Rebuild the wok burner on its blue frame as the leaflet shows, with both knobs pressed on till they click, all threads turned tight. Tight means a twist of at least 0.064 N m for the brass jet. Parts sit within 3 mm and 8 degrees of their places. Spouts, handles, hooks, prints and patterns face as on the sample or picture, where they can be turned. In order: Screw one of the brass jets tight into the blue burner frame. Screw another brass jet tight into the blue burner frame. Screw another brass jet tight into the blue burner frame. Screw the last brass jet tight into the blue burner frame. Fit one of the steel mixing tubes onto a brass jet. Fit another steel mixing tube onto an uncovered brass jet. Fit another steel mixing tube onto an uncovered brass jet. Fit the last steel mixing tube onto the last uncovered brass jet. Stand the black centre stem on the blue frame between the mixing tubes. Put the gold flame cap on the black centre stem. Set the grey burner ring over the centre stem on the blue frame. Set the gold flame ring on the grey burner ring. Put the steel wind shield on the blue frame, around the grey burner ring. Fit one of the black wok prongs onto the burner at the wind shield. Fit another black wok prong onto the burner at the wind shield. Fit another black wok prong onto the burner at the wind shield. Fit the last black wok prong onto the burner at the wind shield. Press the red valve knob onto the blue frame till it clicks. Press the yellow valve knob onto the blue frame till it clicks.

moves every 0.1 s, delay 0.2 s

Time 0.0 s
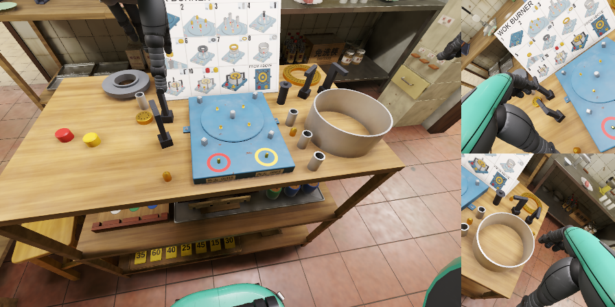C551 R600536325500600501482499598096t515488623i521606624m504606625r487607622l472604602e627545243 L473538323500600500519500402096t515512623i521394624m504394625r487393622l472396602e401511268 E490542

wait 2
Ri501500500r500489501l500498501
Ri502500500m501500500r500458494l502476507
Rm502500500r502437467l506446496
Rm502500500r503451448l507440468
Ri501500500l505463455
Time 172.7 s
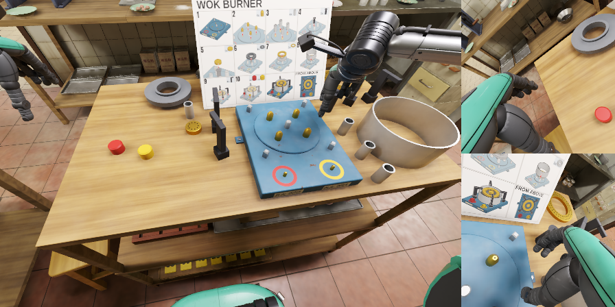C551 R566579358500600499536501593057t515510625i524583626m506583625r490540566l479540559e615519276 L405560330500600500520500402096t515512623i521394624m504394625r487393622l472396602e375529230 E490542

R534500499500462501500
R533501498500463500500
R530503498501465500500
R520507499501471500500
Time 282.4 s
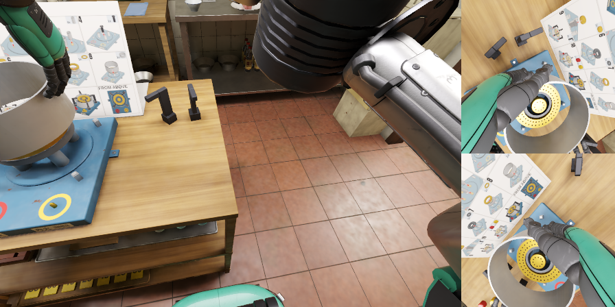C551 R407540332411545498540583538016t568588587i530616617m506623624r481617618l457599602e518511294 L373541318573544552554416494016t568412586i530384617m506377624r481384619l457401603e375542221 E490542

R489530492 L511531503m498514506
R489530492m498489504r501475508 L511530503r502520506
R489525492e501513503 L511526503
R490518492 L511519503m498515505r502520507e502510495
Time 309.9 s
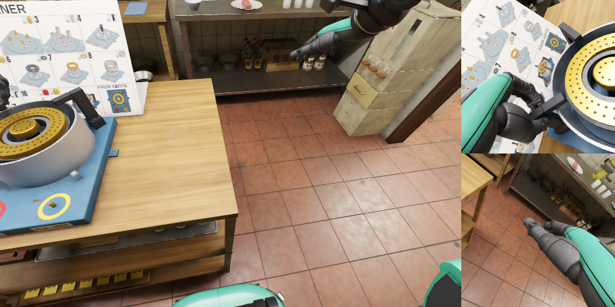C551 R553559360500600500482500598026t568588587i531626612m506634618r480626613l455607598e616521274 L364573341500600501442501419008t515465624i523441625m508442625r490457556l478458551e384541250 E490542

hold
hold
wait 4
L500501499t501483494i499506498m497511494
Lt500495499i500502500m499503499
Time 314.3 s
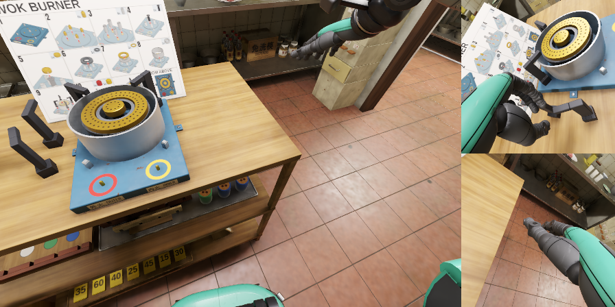C551 R553559360500600500482500598026t568588587i531626612m506634618r480626613l455607598e618521276 L377560319500600501442501419018t515470624i524436625m507436625r490459566l478461560e377539224 E490542

B490527489
B492521491
B495514494
B497508497
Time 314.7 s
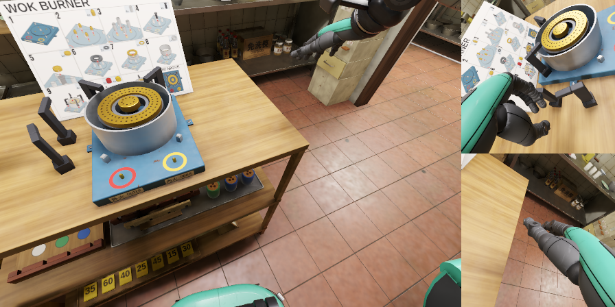C551 R553559360500600500482500598026t568588587i531626612m506634618r480626613l455607598e618521275 L378560319500600501442501419018t515470624i524436625m507436625r490459566l478461560e376539224 E490542

hold
hold
hold
hold
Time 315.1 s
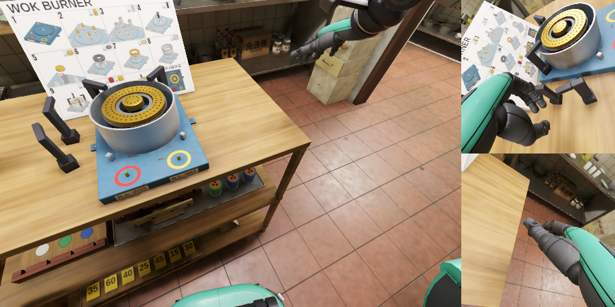C551 R553559360500600500482500598026t568588587i531626612m506634618r480626613l455607598e617521274 L378560319500600501442501419018t515470624i524436625m507436625r490459566l478461560e375539223 E490542

hold
E503499
E519495
E548488
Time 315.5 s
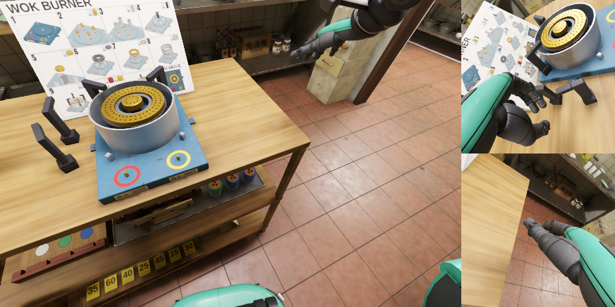C551 R553559360500600500482500598026t568588587i531626612m506634618r480626613l455607598e616521274 L377560319500600501442501419018t515470624i524436625m507436625r490459566l478461560e375539223 E490542

E584480
E615472
E635467
E640466
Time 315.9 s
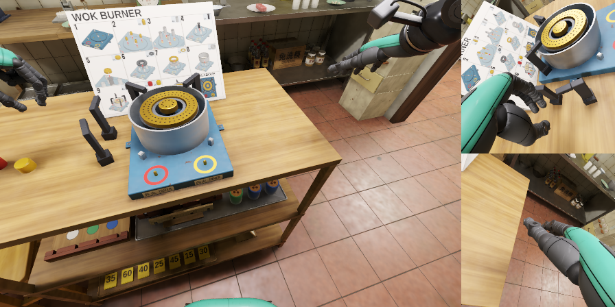C549 R579560346500600500502500600026t568588587i531626612m506634618r480626613l455607598e623522249 L398561341500600501427501432018t515470624i524436625m507436625r490459566l478461560e376540248 E502540

E628469
E602475
E565484
hold
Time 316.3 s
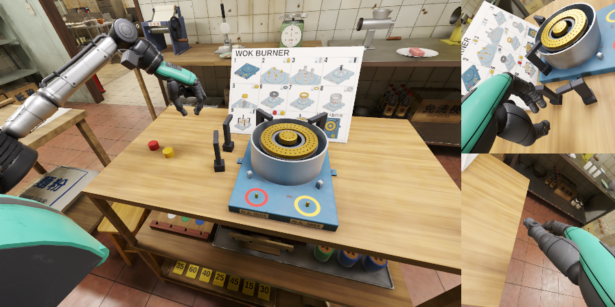C539 R630564286500600500553500585026t568588587i531626612m506634618r480626613l455607598e618526181 L473565376501600501402501480018t515470624i524436625m507436625r490459566l478461560e406544308 E534532

hold
hold
hold
hold
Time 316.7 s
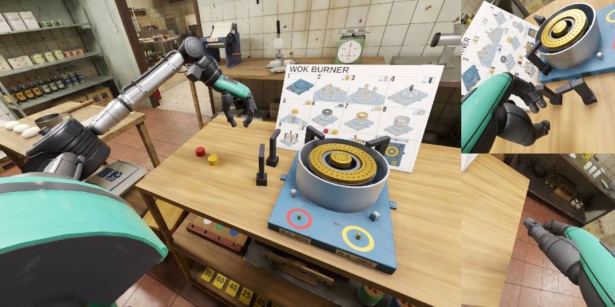C536 R638565264500600500567500575026t568588587i531626612m506634618r480626613l455607598e609527162 L498567378501600500400501497018t515470624i524436625m507436625r490459566l478461560e421545322 E543530

hold
Rt501499500
Rt504492505i498498502m500494503r500499500
Rt504465522i492492506m499462509r502481507l501494503
Rt483433536i487485509m499422490r507439502l510466507
Rt451419531i489483509m500423459r509420468l521438486
Rt446436514i492488505m502455450r507441447l521444461
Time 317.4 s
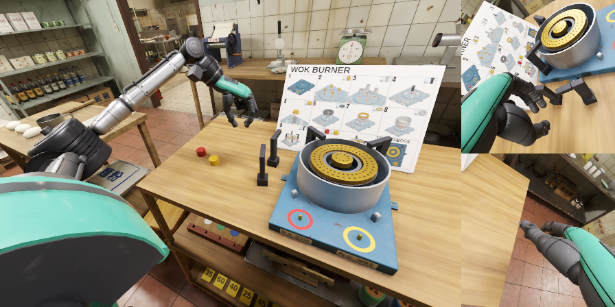C536 R638565264500600500567500574030t572576595i528623615m505621624r480620616l455605599e609527161 L498567378501600500400501497018t515470624i524436625m507436625r490459566l478461560e421545322 E543530

Rt464463500m501488468r503479456l520475460
Rr501498481l505497476
Rt494494498m500500496l499501493
Rr500500498l500500496
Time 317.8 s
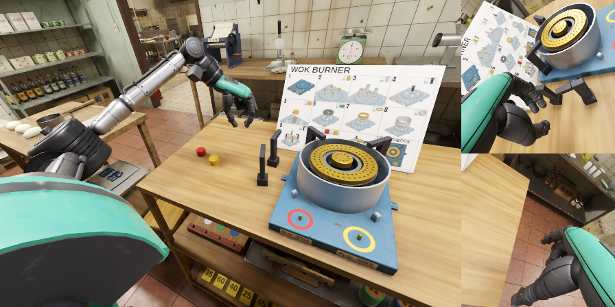C536 R638565264500600500567500574066t521493625i516606623m506544578r490540572l479539569e609527161 L498567378501600500400501497018t515470624i524436625m507436625r490459566l478461560e421545322 E543530

hold
Rr500500499l501500499
hold
hold
hold
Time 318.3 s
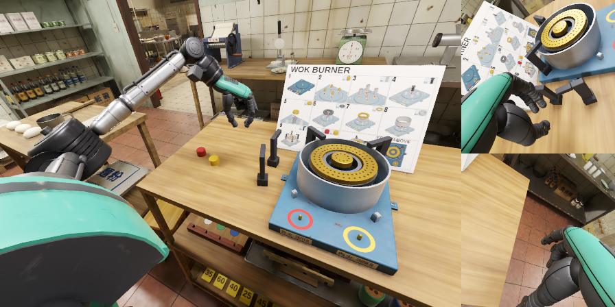C536 R638565264500600500567500574072t515488623i515606623m506544574r490540567l478539560e609527161 L498567378501600500400501497018t515470624i524436625m507436625r490459566l478461560e421545322 E543530

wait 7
R491500507500502500500t500502501i500494502
R481501516500505500500t500505501i500488502
R470501526500508500500
R464501533500510500500t500506501
R460501536500511500500t500507500i500495500e505484542
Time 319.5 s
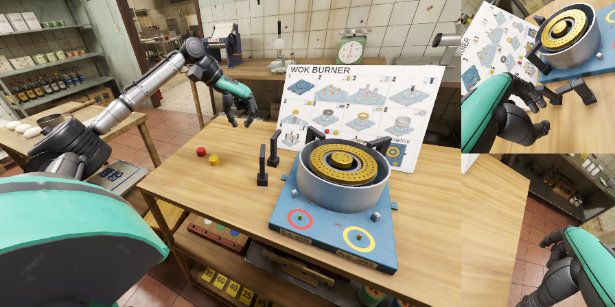C536 R633566268500600500570500571063t515491624i515597625m506544574r490540566l479539560e609526164 L498566378501600501400501497018t515470624i524436625m507436625r490459566l478461560e421545322 E543530

R459502537499511500500t500506500i500495500
R459501536499511500500t500505500i500495500
R458502536500511500500t500506500i500495500
R459501537500511500500t500506500i500495500e492487555
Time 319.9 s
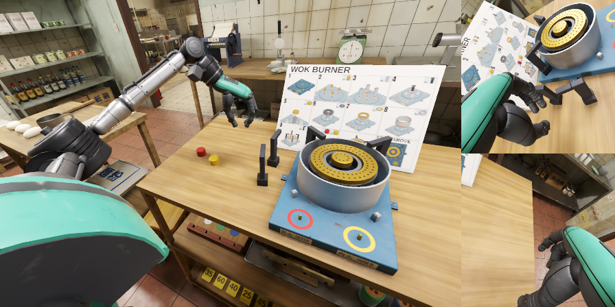C536 R617566282500600500580500560052t515499624i515590625m506544574r490540566l479539560e611521180 L498566378501600501400501497018t515470624i524436625m507436625r490459566l478461560e421545322 E543530

R459501537500511500500t500505500i500495500
R459501537500512500500t500505500i500495500
R458503536500512500500t500505500i500495500
R459502536500511500500t500505500i500495500e474495554
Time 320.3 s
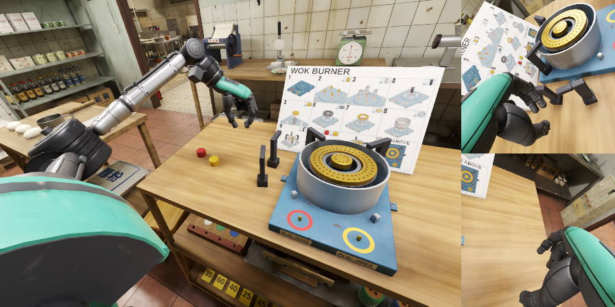C536 R602567295500600500587500549044t515505624i515584625m506544574r490540566l479539560e608517202 L498567378501600501400501497018t515470624i524436625m507436625r490459566l478461560e421545322 E543530

R459501536500511500500t500504500i500495500e470496552
R459501537500511499500t500504500i500495500e465499551
R459500537500511500500t500504500i500495500e461502548
R460501536500510500500t500504500i500495500
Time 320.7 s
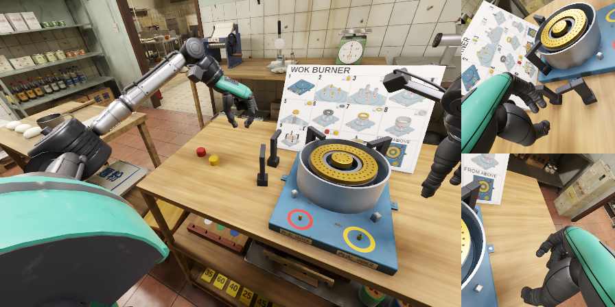C536 R583568311500600500595501531034t515511624i515577625m506544574r490540566l479539560e598515224 L498567378501600500400501497018t515470624i524436625m507436625r490459566l478461560e421545322 E543530

R462502533501510500500t500504500i500495500
R472509523501508500500t500504500i500495500e470518529
R485513513500506500500t500505500i500495500e483520517
R496511504500503500500t500505500i500495500e493512509
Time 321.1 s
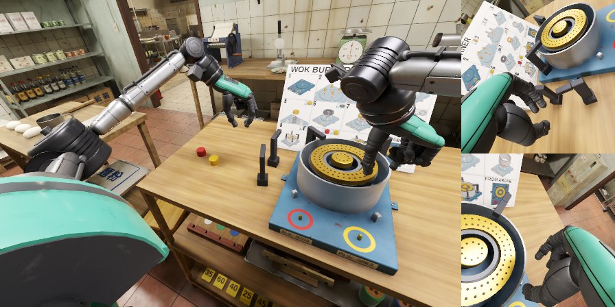C536 R567568325500600500598500517026t515516624i516571625m506544574r490540566l479539560e581516242 L498567378501600501400501497018t515470624i524436625m507436625r490459566l478461560e421545322 E543530

Rt500504500i500495500
Rt500504500i500495500
Rt500504500i500495500
Rt500505500i500495500
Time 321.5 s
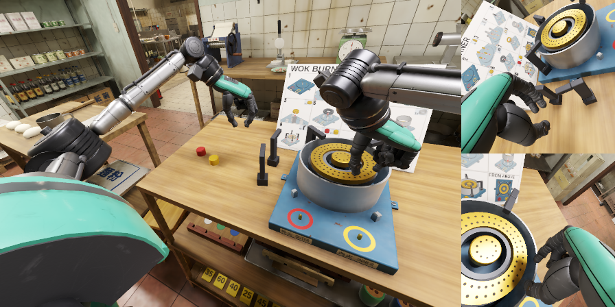C536 R565572327500600500599500513018t515521624i516565626m506544574r490540566l479539560e576521247 L498566378501600500400501497018t515470624i524436625m507436625r490459566l478461560e421545322 E543530

Rt500505500i500495500
R500500500t499505500i500495500
Rt499505500i500496500
Rt500505500
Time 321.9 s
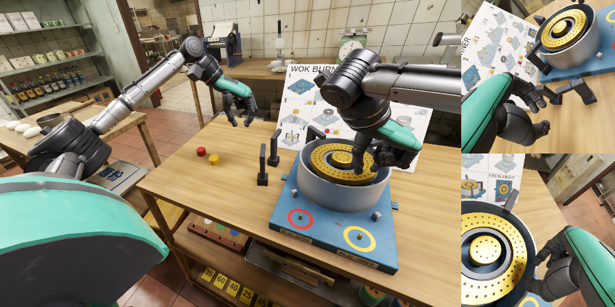C536 R565572327500600500599500514009t515527624i516559626m506544574r490540566l479539560e576521247 L498566378501600500400501497018t515470624i524436625m507436625r490459566l478461560e421545322 E543530

Rt500505500
Rt500505500
Rt500505500
Rt500502499i500497499
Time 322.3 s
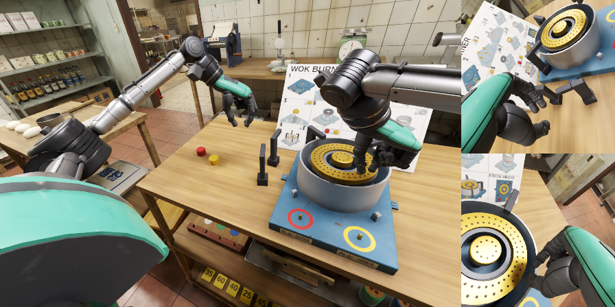C536 R565572327500600500599500514002t515533624i516556626m506544574r490540566l479539560e576521247 L498566378501600500400501497018t515470624i524436625m507436625r490459566l478461560e421545322 E543530

Rt501506498i501492497m500500498r500500498l500500498
R500502499t500502500i500501500m500500501r500500499l501500500
R500507498m500500501r500500501l500500501
R500512497m500500501r500500501l500500501e504511500
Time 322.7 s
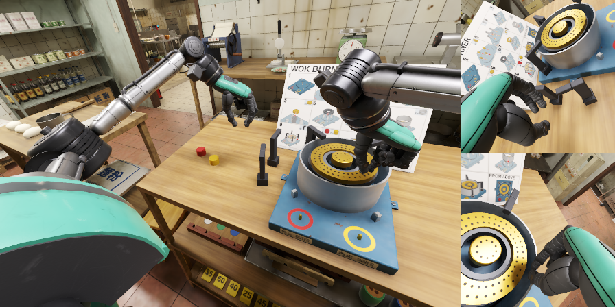C536 R565572327500600500599500514000t515537624i517552625m506544574r490540566l479539559e576521247 L498566378501600500400501497018t515470624i524436625m507436625r490459566l478461560e421545322 E543530

R499514497e505516500
R499514497
R500514497
R500511498
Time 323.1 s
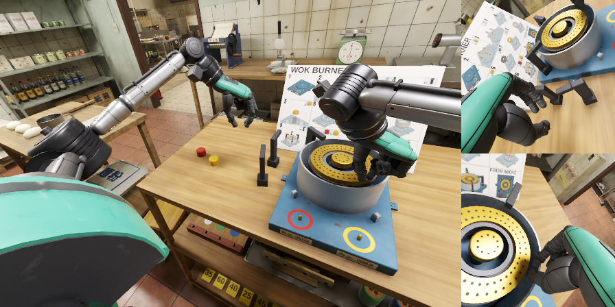C536 R565577327500600500599500514000t515538624i516556625m506544574r490540566l479539560e578525247 L498567378501600501400501497018t515470624i524436625m507436625r490459566l478461560e421545322 E543530

R499506500
R499502502
R499500504
hold
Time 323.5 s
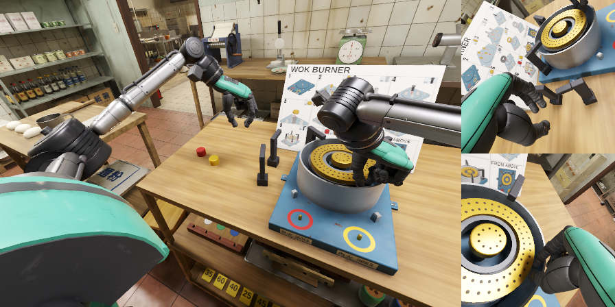C536 R565581326500600500599500514000t515538624i516556625m506544574r490540566l479539560e579528247 L498567378501600500400501497018t515470624i524436625m507436625r490459566l478461560e421545322 E543530

hold
R500499500
R500497498i500499500
R501492497
R501484497
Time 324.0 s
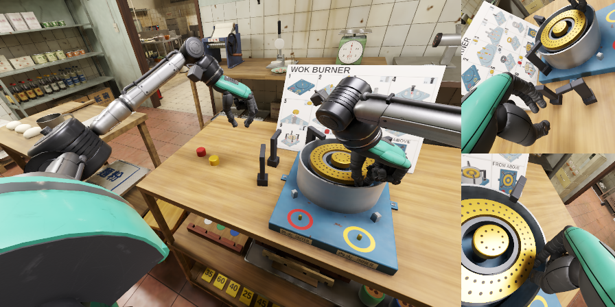C536 R564581327500600500599500514000t515538624i516556626m506544574r490540566l479539560e578528247 L498567378501600500400501497018t515470624i524436625m507436625r490459566l478461560e421545322 E543530

R501478498
R500477498
R500482499
hold
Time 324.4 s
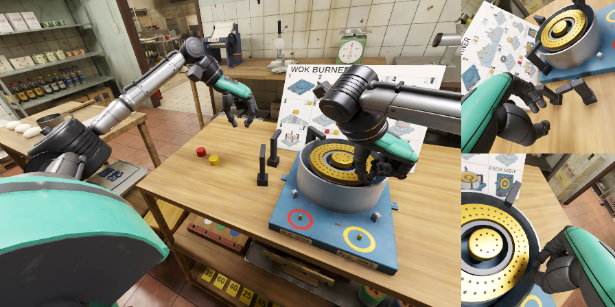C536 R565575326500600500599500514000t515538624i516555626m506544574r490540566l479539560e578526246 L498567378501600500400501497018t515470624i524436625m507436625r490459566l478461560e421545322 E543530

R500497500
hold
hold
R509499491500497500500 L505502492500502500500t500505500i500496500m500495500
R520498482500494500500e526496480 L511505484500504500500t500511500i500490500m500490500
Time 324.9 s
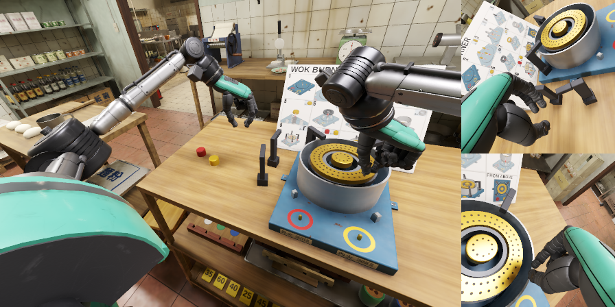C536 R565571326500600500599500514000t515538624i516555626m506544574r490540566l479539560e578524246 L498567378501600500400501497018t515470624i524436625m507436625r490459566l478461560e421545322 E543530

R533497471500491500500e539494466 L519507473500506500500t500512500i500489500m500488500
R541496465500489500500e543494457 L523509467500507501500i500492500m500492500
R544496461500488500500e543495449 L525511465500507501500
R545496461500488500500 L523512467499507500500
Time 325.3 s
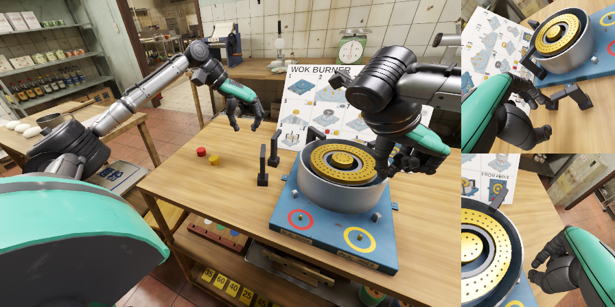C536 R570570321500600500598500519000t515538624i516555626m506544574r490540566l479539560e588523239 L501568374501600500400501500033t515477624i524429626m507429625r490459566l478461560e420545321 E543530

R544496461500488500500 L515514477499506500500
R544497461500488501500 L507516489500505500500
R544496461500487500500e522504441 L502510497
R544496461500487500500e516504441 L501504499
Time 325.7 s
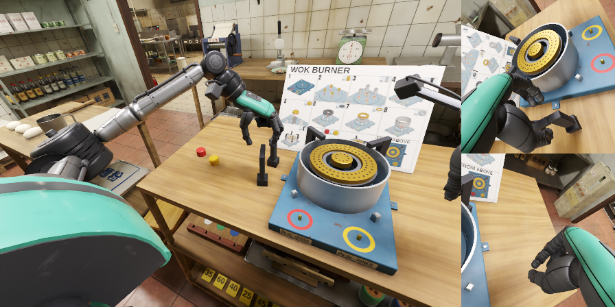C536 R590569304500600500593500537000t515538624i516555626m506544574r490540566l479539560e604522218 L511574360500600500401500511044t515482624i524424626m507424625r490459566l478461560e421547322 E543530

R544495461500488500500e511505440
R544495461500488500500e506508443
R544496461500488500500e501508445
R544496461500488500500
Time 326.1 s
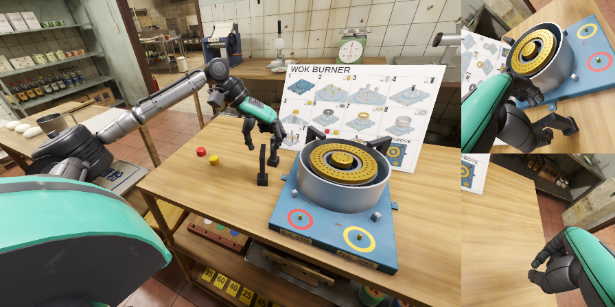C536 R606568291500600500586500551000t515538624i516555626m506544574r490540566l479539560e612524193 L512576359500600500401500513044t515482624i524424626m507424625r490459566l478461560e421548321 E543530

R544496462500488500500
R542498463500488500500
R534497471500490500500
R525497479500493500500
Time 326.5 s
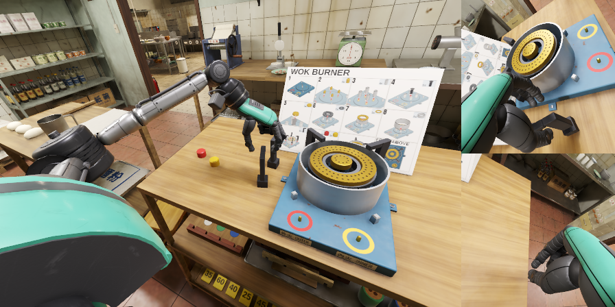C536 R627567274500600500575500567000t515538624i516555626m506544574r490540566l479539560e612529172 L512577360500600500401500513044t515482624i524424626m507424625r490459566l478461560e421548322 E543530

R513498489
hold
hold
hold
